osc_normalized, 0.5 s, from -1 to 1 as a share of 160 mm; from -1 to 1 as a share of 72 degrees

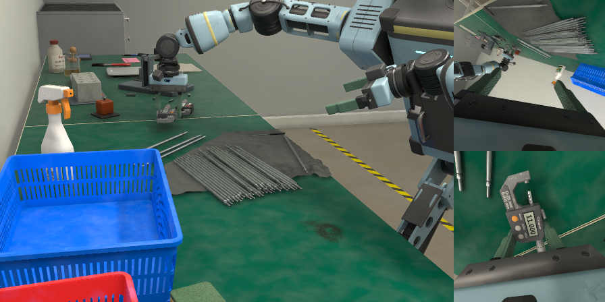R 398 -766 41, 1 1 -100, 72 -69 0, 53. L 372 -138 212, 23 -89 -39, 91 34 -23, 110. Camera 1321 564 485, -62 -71 -33, -76 65 2

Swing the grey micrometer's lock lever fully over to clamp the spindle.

[-0.002, -0.002, -0.179, 0.002, -0.005, -0.005, 0.21, 0.000, 0.000, 0.000, 0.000, 0.000, 0.000, -1.00]
